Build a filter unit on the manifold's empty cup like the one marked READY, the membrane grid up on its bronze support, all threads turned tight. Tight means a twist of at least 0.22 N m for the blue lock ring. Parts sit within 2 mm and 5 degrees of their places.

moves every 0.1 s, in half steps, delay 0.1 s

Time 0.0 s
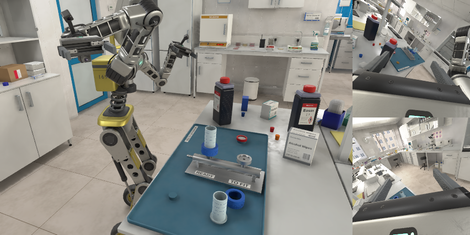C524 R443522409555507417416503445110e473499489 L514551588532507405412466468110e469608667

hold
B500500504
B502500516
B504500532
R504500502 B505500547
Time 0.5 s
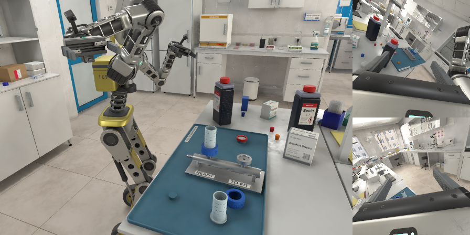C524 R448522409557507418418503443110e474499490 L514550590534507406413466465110e468608668

L500500502 B506500558
R502500502 L498500502 B507501566
B508501570
R502498502 B508501571
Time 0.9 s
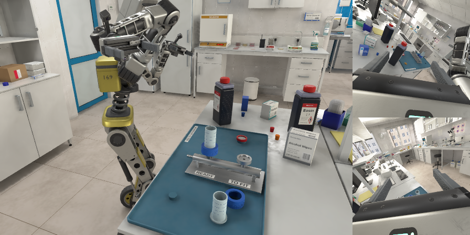C524 R479522417571507430430503429110e489499500 L511551607551507414420466450110e453608674

B508500567
B506500558
B505500547
R498500498 B503500533
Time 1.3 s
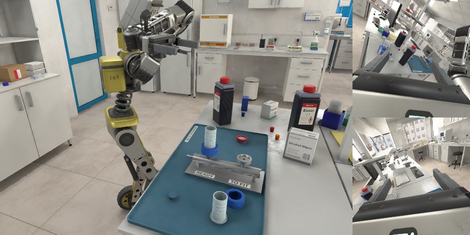C524 R509522431583507444444503417110e504499515 L505551623566507425431466436110e434608678

R498500498 B502500517
R498502496 L502500498
R496500496
hold
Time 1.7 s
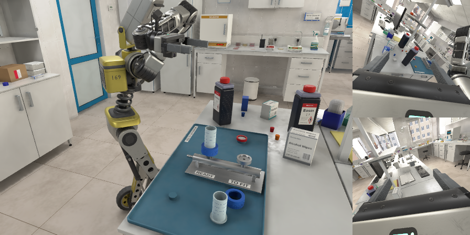C524 R516522434585507448448503415110e508499520 L503551627569507428434466433110e428608679

hold
hold
R502502502500500500460
R509518509500496506460
R517536521501490512460
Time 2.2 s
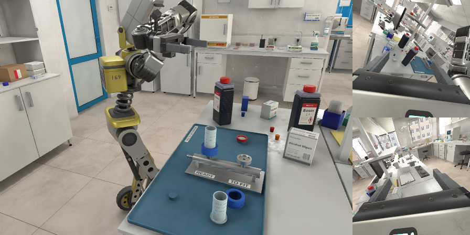C524 R516522434585507448448503415109e508499520 L503551627569507428434466433110e428608679

R530558532499482520481
R539574539500478526500
R541584545500476528500e524522506
R541586547500476530500e509508515
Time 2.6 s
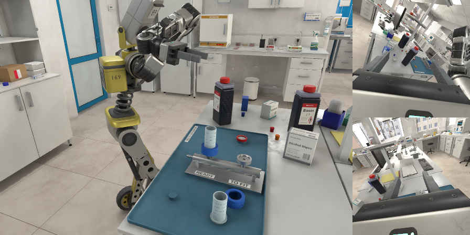C524 R521533441589519458458496409059e512502520 L503551627569507428434466433110e429608679

R539586549500476530500e509508517
R538586552500476530500
R534586554502476530500
R532586554502476530500
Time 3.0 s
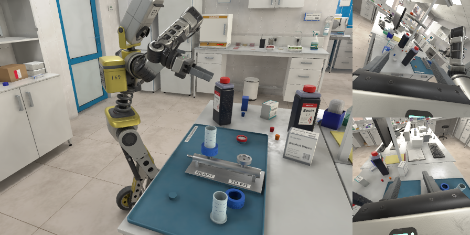C524 R530552451589538474476489403059e516506523 L503551627569507428434466433110e428608679

R526586556500476530500
R522586561500474530500
R518584563500474530500
R516584565500476530500e519538541
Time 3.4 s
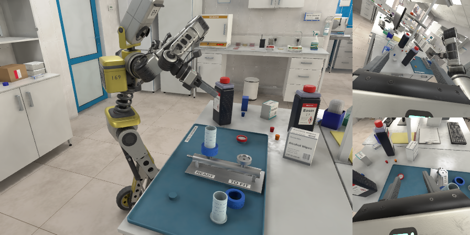C524 R536571463581557490497487401059e523514529 L503551627569507428434466433110e428608679

R513584567500476528500
R507584572500476528500
R503584574502476530500
R501582574502476530500
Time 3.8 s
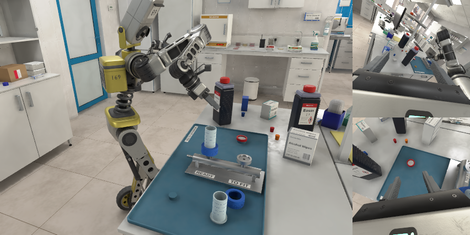C524 R539589478568574503518488402059e527523539 L503551627569507428434466433110e428608679

R501582574500476530500
R501580572500476530500
R501576568500478528500
R500568558500482522500e487536547
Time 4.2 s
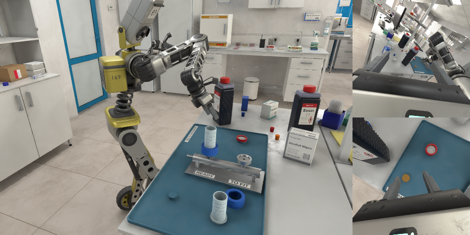C524 R540607494548587514537495407059e527535552 L503551627569507428434466433110e428608679

R498550536501488514500
R499532514
R500516502
hold
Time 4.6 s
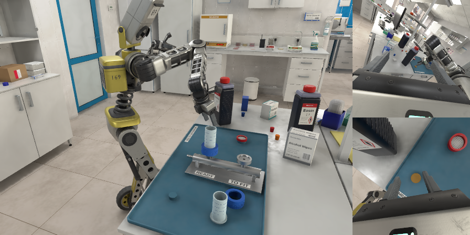C524 R539618502536591519546500411059e526541559 L503551627569507428434466433110e428608679

R500500498
hold
hold
hold
hold
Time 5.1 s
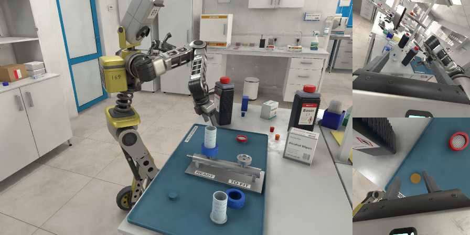C524 R540619502536591519545500411059e526542558 L503551627569507428434466433110e428608679

R501518492
R503536486
R503544488
R502538496
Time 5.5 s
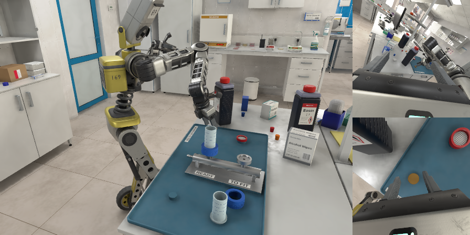C524 R540624500536591519545500411059e528544556 L503551627569507428434466433110e428608679

R500524500
hold
hold
R500498500500500500470
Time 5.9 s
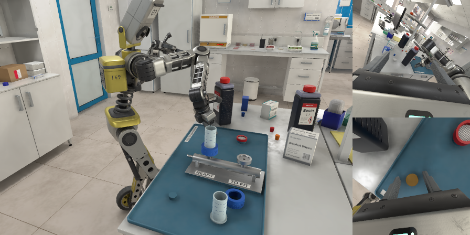C524 R540628500536591519545500411059e530548555 L503551627569507428434466433110e428608679

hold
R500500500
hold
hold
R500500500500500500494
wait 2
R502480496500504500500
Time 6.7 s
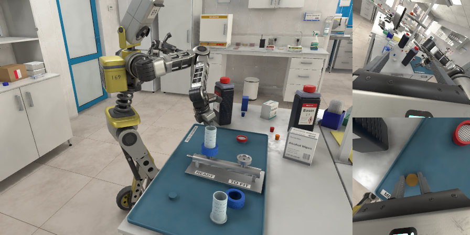C524 R540628500536591519545500411033e530548555 L503551627569507428434466433110e428608679

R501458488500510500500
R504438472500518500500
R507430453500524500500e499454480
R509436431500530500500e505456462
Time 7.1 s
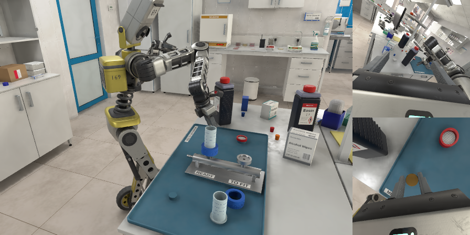C524 R541618496538591515537500407034e529543555 L503551627569507428434466433110e428608679

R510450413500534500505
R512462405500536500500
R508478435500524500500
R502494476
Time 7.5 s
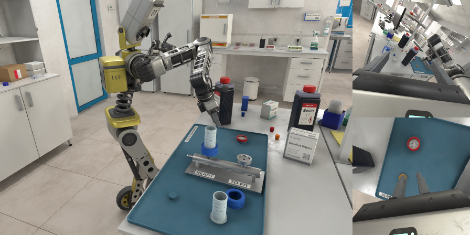C524 R543608478540591506513501401029e531537544 L503551627569507428434466433110e429608679

hold
R500500500500500500530
R499506508
R498516522500502500500
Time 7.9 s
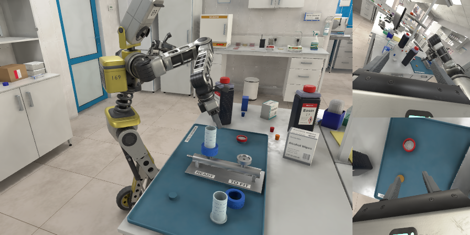C524 R543608477540591505512501401059e532536542 L503551627569507428434466433110e429608679

R497528542
R496538558498504500500
R494544561498504500500
R494544555498504500500
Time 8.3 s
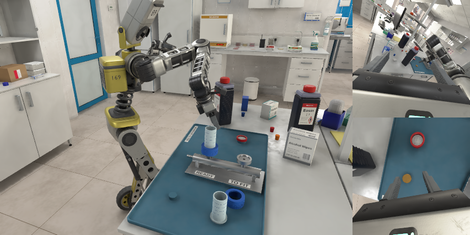C524 R542614486540591504509500400059e530539550 L503551627569507428434466433110e429608679

R496536536
R497528516
R498518504
hold
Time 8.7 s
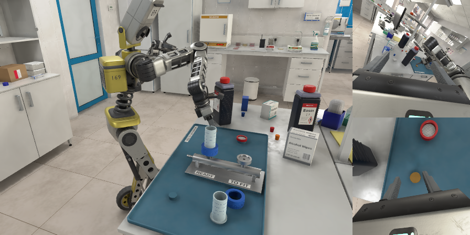C524 R541622493541591503508499400059e527544558 L503551627569507428434466433110e429608679

hold
hold
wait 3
R503510492
R505522484
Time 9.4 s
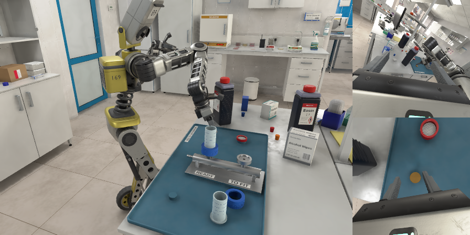C524 R541622493540591503508499400059e527544558 L503551627569507428434466433110e429608679

R505530488e513514479
R502528496e507512489
R500516500
hold
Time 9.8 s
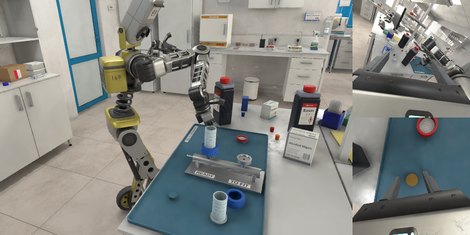C524 R542627491540591503508500400059e530547554 L503551627569507428434466433110e429608679

hold
R500500500500502500470
hold
hold
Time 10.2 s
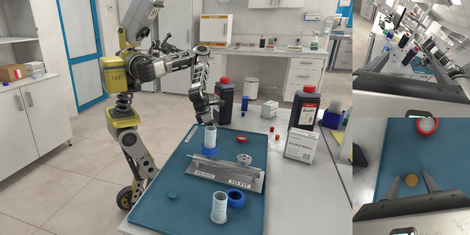C524 R542628490540591503508499400044e530548554 L503551627569507428434466433110e429608679

hold
hold
R500500500500500500494
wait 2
R500478496
R501454488500502500500
R502430474500508500500
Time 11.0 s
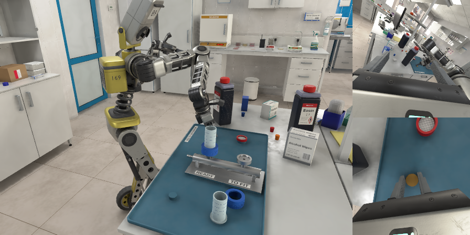C524 R542626490540591502507499400033e530547554 L503551627569507428434466433110e429608679

R503418460500512500500
R506416443500516500500
R507422429500520500500
R508434415500522500500e510462439
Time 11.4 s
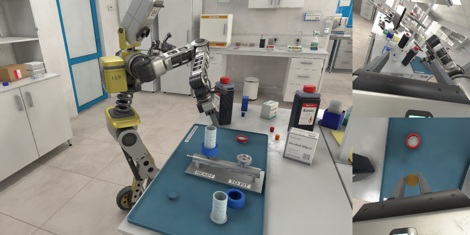C524 R543610482541591499499499400033e529538551 L503551627569507428434466433110e429608679

R509450403500526500500
R511464395500528498500
R511474393500528498500
R511478393498528500500
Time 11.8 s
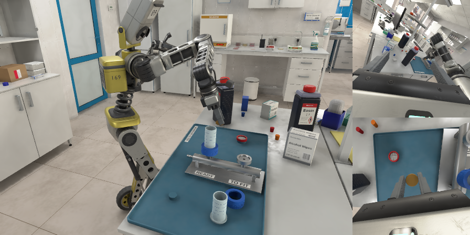C524 R545599462540591492481500402033e532532536 L503551627569507428434466433110e429608679

R511480391498528500500
R511480391498530500500
R509480391500530498500
R509488395500528498500
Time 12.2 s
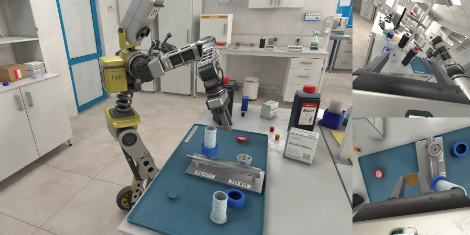C524 R547594439537592484461500408033e533534519 L503551627569507428434466433110e429608679

R509502403498524500500
R508526435498514500500
R504546470
R501546490
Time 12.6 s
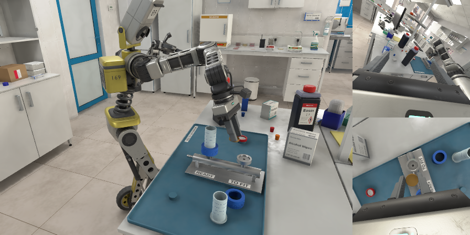C524 R548595419534592478446500416033e532538503 L503551627569507428434466433110e429608679

R502534494
R502518498
hold
hold
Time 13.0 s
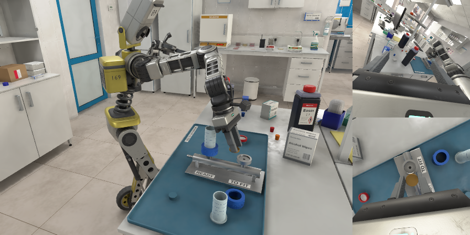C524 R548602417534591478446500416033e532541501 L503551627569507428434466433110e429608679

hold
R500500500
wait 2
R517502489
R535506480
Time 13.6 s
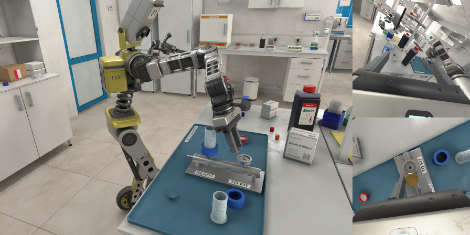C524 R549602417534591478446500416033e532541501 L503551627569507428434466433110e429608679

R537512477
R529514482
R515514489
R506516496
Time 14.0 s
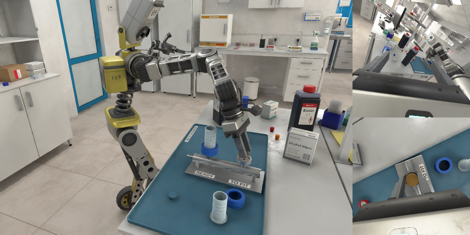C524 R556605413534591478446500416033e532544497 L503551627569507428434466433110e429608679

R500514500
R500512500
hold
R500502500
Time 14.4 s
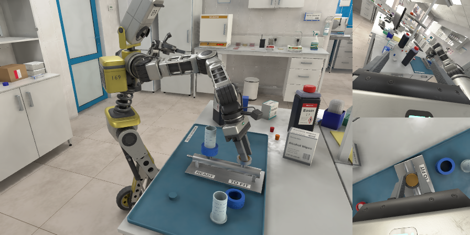C524 R556608413534591478446500416033e532545496 L503551627569507428434466433110e429608679

hold
hold
R500502500500502500523
hold
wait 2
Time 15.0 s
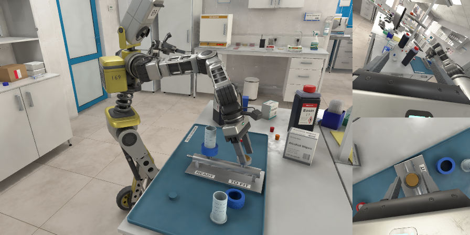C524 R556608413534591478445500416056e532545496 L503551627569507428434466433110e429608679

hold
hold
R500482504500498500500
R503462512500498498500
R508448534498496496500
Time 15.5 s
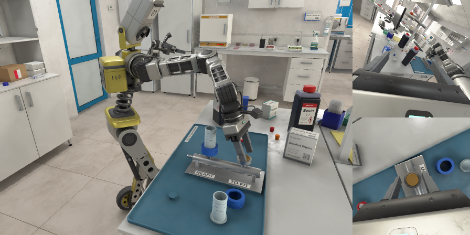C524 R556605413534591478446500416056e532545496 L503551627569507428434466433110e429608679

R512448555498494494514
R519474577496492494500
R522506589496492494500
R522526595498492494500
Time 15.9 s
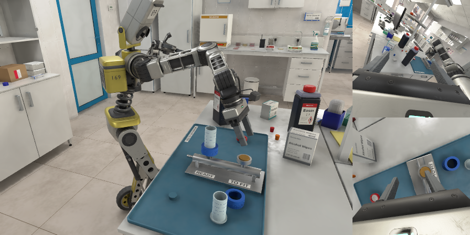C524 R559598426539589477450500414070e534539508 L503551627569507428434466433110e429608679

R522530595498492494500
R522532593498492494500
R522532593498492494500
R520532595498492494500
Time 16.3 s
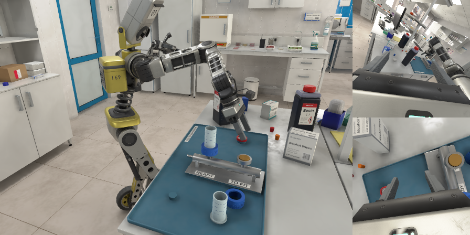C524 R564604446545586477455500411070e535539527 L503551627569507428434466433110e429608679

R520530595498492494500
R522530595498492494500
R522532591498494494500
R520530581498494494500e477514568
